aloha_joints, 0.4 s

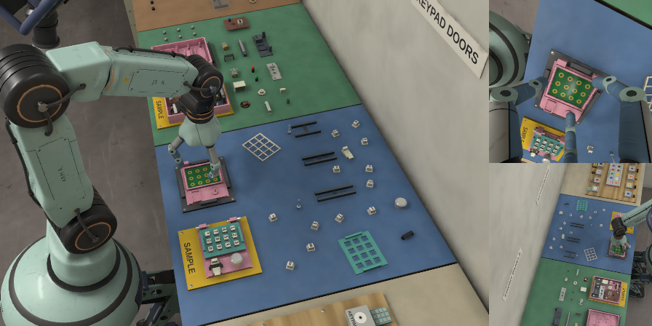R joints -25 -16 126 -3 63 33, 262 116 54, -12 1 -99, 99 -11 -12, 77, tips 0 -47 146, 40 23 147, -40 23 147. Torso joints 25. Base. Camera 239 -706 936, 10 66 -74, 97 -22 -6
[-0.435, -0.280, 2.206, -0.048, 1.101, 0.569, 0.54, 0.000, -0.047, 0.146, 0.040, 0.023, 0.147, -0.040, 0.023, 0.147, 0.025, 0.000, 0.000, 0.000]

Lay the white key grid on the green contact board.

[-0.464, -0.062, 1.945, -0.087, 1.078, 1.208, 0.54, 0.000, -0.047, 0.146, 0.040, 0.023, 0.147, -0.041, 0.023, 0.147, 0.025, 0.000, 0.000, 0.000]
